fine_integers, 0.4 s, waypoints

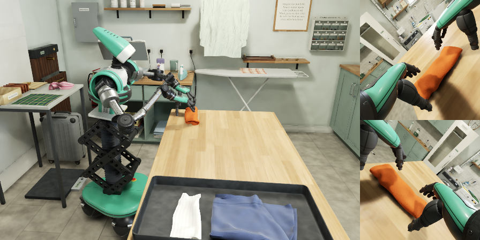R 522 -86 219, 21 8 -97, 91 35 23, 92, tips 15 -6 125, 21 100 126, 4 100 125, -13 100 122, -27 94 107. L 514 78 220, 21 -8 -97, -92 33 -23, 92, tips 15 6 125, 21 -101 126, 4 -100 126, -13 -100 122, -28 -100 105. Base. Camera 717 -1901 879, -12 92 -37, 99 12 0
52173,-8607,21917,17046,24703,2859,9176,1465,-650,12453,2143,10013,12560,364,10039,12548,-1284,10002,12211,-2685,9389,10735,51407,7786,21987,-17208,24545,-2884,9154,1472,633,12474,2113,-10073,12574,375,-9969,12568,-1281,-10002,12194,-2778,-9971,10482,0,0,0

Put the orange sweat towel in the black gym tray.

54550,-7984,21997,17902,26158,567,9159,1474,-651,12458,2136,10014,12569,369,10081,12543,-1278,10041,12205,-2796,10036,10474,53978,7313,22008,-17970,26077,-626,9160,1480,640,12487,2105,-10064,12578,380,-10016,12563,-1276,-10064,12189,-2771,-10002,10483,-22,0,0
